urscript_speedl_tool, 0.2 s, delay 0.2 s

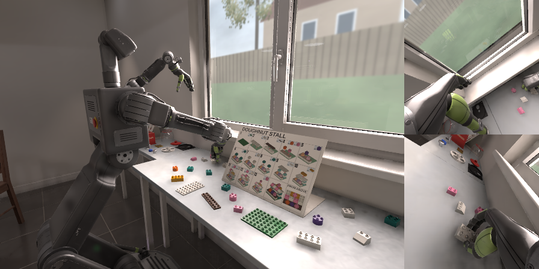R 72 446 1239, 0 100 0, -29 0 96, 26, tips 15 26 124, 24 66 125, 7 66 125, -10 40 62, -21 40 56. L -110 18 1383, 0 100 0, -78 0 -63, 96, tips 15 12 123, 21 -106 124, 4 -106 125, -13 -107 122, -28 -104 102. Base. Camera 1234, -1 22 97, 100 3 0

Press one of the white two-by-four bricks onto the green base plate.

speedl(in_tool([0.098, -0.161, -0.066, -0.04, -0.02, 0.20]), a=5) # right
rq_move(227) # right
set_thumb([0.000, 0.000, 0.000]) # right
set_index([0.000, 0.000, 0.000]) # right
set_middle([0.000, 0.000, 0.000]) # right
set_ring([0.000, 0.004, -0.007]) # right
set_little([-0.001, 0.005, -0.009]) # right
speedl(in_tool([0.002, 0.001, -0.001, 0.00, 0.00, 0.00]), a=5) # left
rq_move(0) # left
set_thumb([0.000, 0.000, 0.000]) # left
set_index([0.000, 0.000, 0.000]) # left
set_middle([0.000, 0.000, 0.000]) # left
set_ring([0.000, 0.000, 0.000]) # left
set_little([0.000, 0.000, 0.000]) # left
set_base([0.000, 0.000, 0.00])
